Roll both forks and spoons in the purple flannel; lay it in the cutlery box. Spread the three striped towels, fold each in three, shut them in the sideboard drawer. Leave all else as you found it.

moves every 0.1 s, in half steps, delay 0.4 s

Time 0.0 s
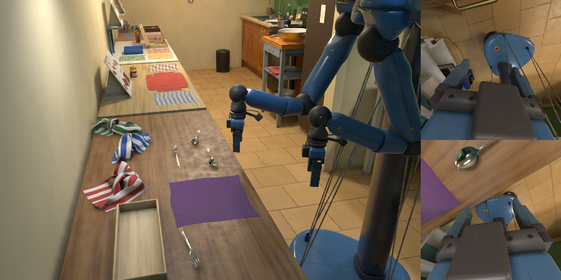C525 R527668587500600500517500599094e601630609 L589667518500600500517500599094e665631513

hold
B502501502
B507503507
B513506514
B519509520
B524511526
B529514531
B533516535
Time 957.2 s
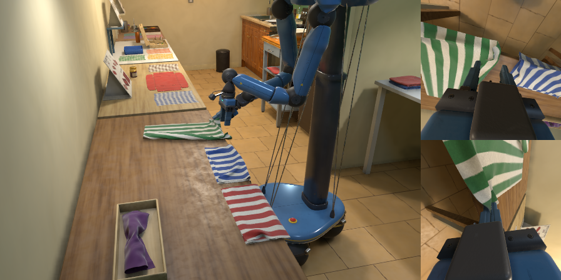C525 R503684706417553483448415490005e618629755 L517667650484599496533502406046e604632639

L500516497492500537500
L497520498492500537500
L495524496494500535500
L495530496493500532500
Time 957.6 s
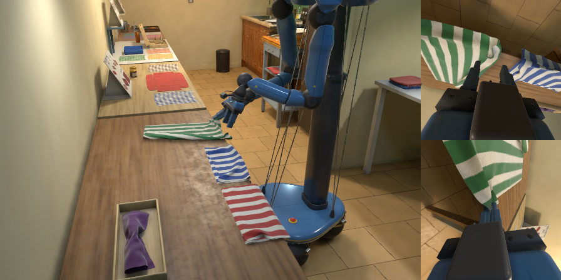C525 R503684706417553483448415490005e618629755 L519669650461592492532505405046e618633636

L494534498494500528500
L493532500497502520500
L491528498498502513500
L492522497498500506500
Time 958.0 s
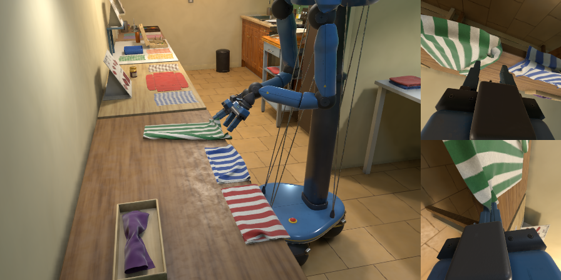C525 R503684706417553483448415490005e618629755 L518674649437577487530509405046e631631632

L490514497
L491508498
L494504498
hold
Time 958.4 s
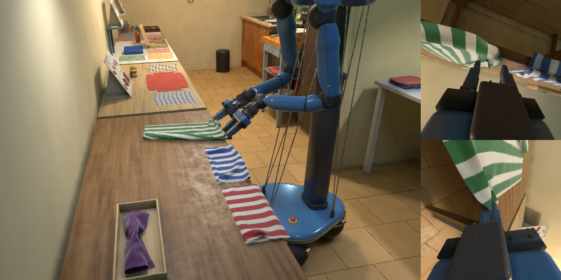C525 R503684706417553483448415490005e618629755 L516681649425565486528511404046e634631630

hold
hold
hold
hold
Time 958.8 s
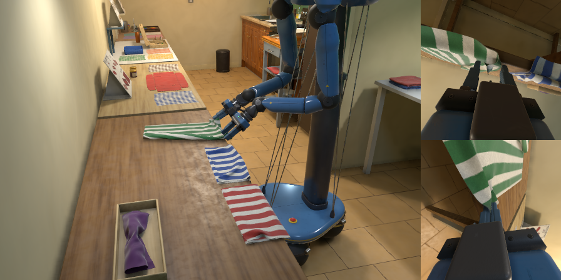C525 R503684706417553483448415490005e618629755 L515683648425564485528511405046e633631631

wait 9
L500500500500500500460
L500500500500500500460
L500500500500500500460
hold
L500498500500500500470
hold
hold
hold
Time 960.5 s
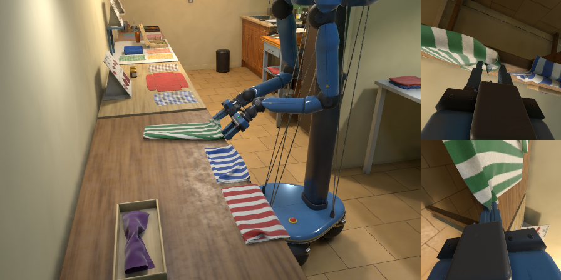C525 R503684706417553483448415490005e618629755 L515683648425565485528510405030e633631631

hold
hold
hold
hold
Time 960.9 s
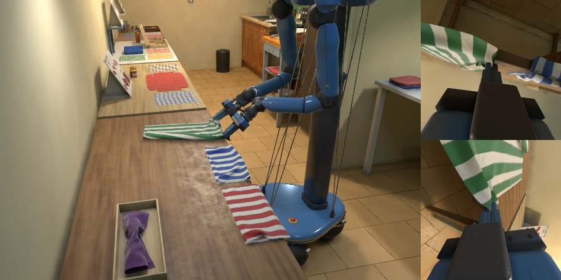C525 R503684706417553483448415490005e618629755 L515683648425565485528510405003e633631631

L501500498
hold
hold
L500498500
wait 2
L501500498
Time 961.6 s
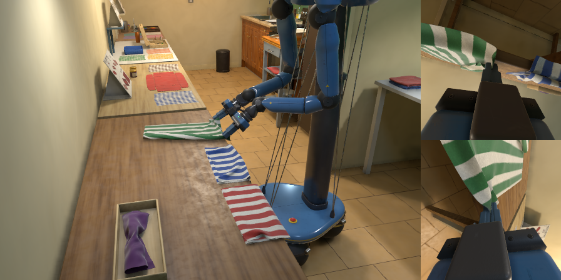C525 R503684706417553483448415490005e618629755 L515683648425564485528510405003e633631631

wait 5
L498492499505496504500
L500484497511490506500
L502478497514488505500
L502476497515486506500
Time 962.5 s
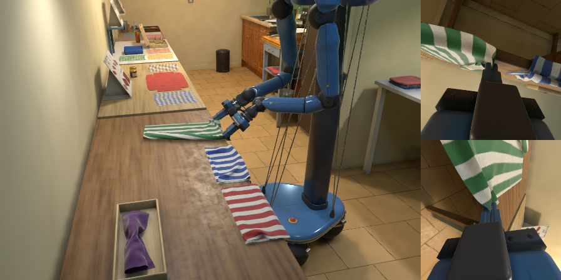C525 R503684706417553483448415490005e618629755 L515683648425565485528510405003e633631631

L500478497515488506500
L500482497511490506500
hold
L500498500502498501500
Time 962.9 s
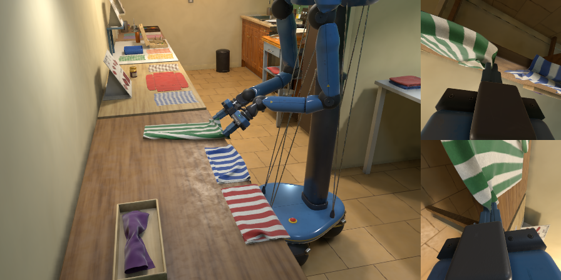C525 R503684706417553483448415490005e618629755 L515679647424563485534519408003e635631630

hold
hold
hold
hold
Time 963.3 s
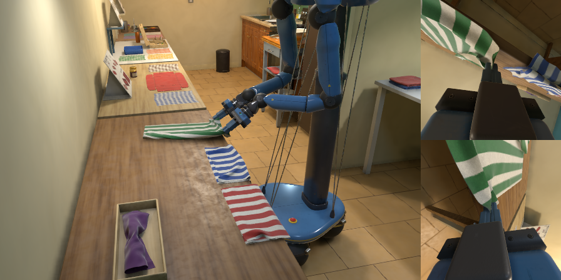C525 R503684706417553483448415490005e618629755 L515676647423562484539526412003e635631630

hold
hold
hold
hold
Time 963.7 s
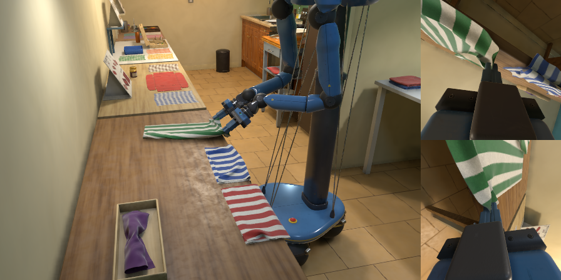C525 R503684706417553483448415490005e618629755 L515676647423562484539527412003e635631630

hold
hold
hold
hold
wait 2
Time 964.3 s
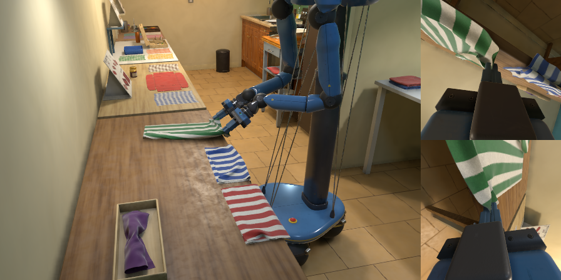C525 R503684706417553483448415490005e618629755 L515676647423562484539527412003e635631630

hold
hold
hold
hold
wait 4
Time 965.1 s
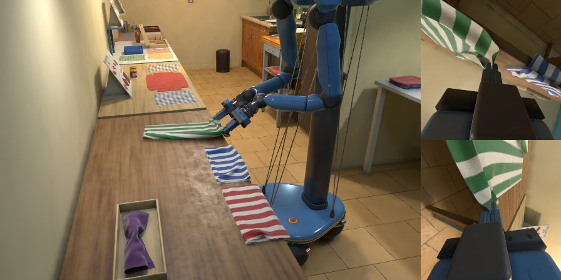C525 R503684706417553483448415490005e618629755 L515676647423562484539527412003e635631630

hold
hold
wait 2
R500496500 L500498500504498501500
R500494500 L500496500509498502500
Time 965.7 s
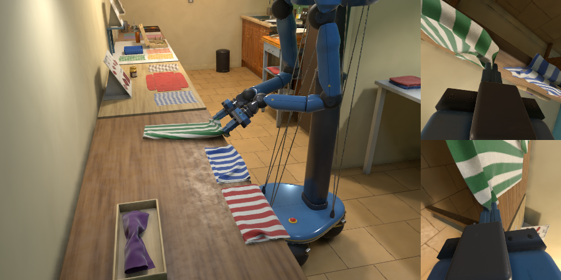C525 R503684706417553483448415490005e618629755 L515676647423562484539527412003e635631630

R502492501 L500492500515496504500
R502486501 L501490498522492507500
R502482501 L501488498528490506500
R501482498 L501488498530490507500
R501484498 L501488496531490508500
R500484500 L501490496534490508500
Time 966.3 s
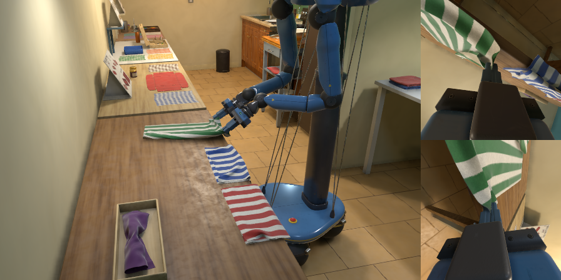C525 R503683706417553483448415490005e618629755 L515675647422561487540533414003e636630630

R502484501 L501490496534490508500
R502484501 L501490496532492507500
R502486501 L502492497533496502500
R502484501 L502494497533498500500
